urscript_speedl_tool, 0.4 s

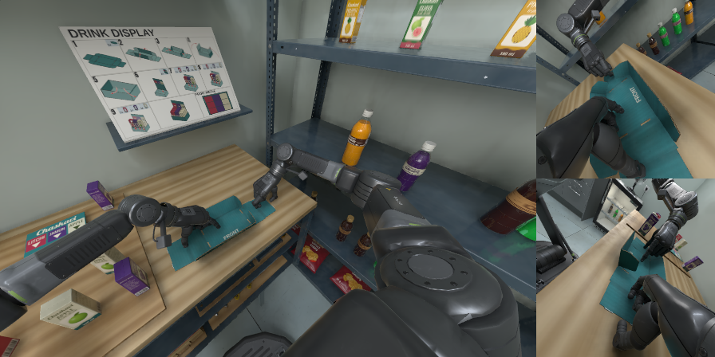R -4 551 472, -5 100 -4, -80 -7 -60, 26, tips 16 19 106, 16 75 107, 6 44 75, -10 40 66, -21 39 60. L -209 537 327, 1 100 1, -79 1 -61, 69, tips 15 11 122, 15 -102 125, 6 -43 75, -10 -40 66, -22 -40 59. Base. Head -34 40. Camera 550, 1 66 75, 100 -1 0

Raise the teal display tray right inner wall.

speedl(in_tool([0.001, 0.025, 0.007, 0.00, 0.00, -0.02]), a=5) # right
rq_move(187) # right
set_thumb([0.000, 0.000, 0.000]) # right
set_index([0.000, 0.000, 0.000]) # right
set_middle([0.000, 0.000, 0.000]) # right
set_ring([0.000, 0.000, 0.000]) # right
set_little([0.000, 0.000, 0.000]) # right
speedl(in_tool([0.000, 0.000, 0.000, 0.00, 0.00, 0.00]), a=5) # left
rq_move(111) # left
set_thumb([0.000, 0.000, 0.000]) # left
set_index([0.000, 0.000, 0.000]) # left
set_middle([0.000, 0.000, 0.000]) # left
set_ring([0.000, 0.000, 0.000]) # left
set_little([0.000, 0.000, 0.000]) # left
set_base([0.000, 0.000, 0.000])
set_head([0.00, 0.00])
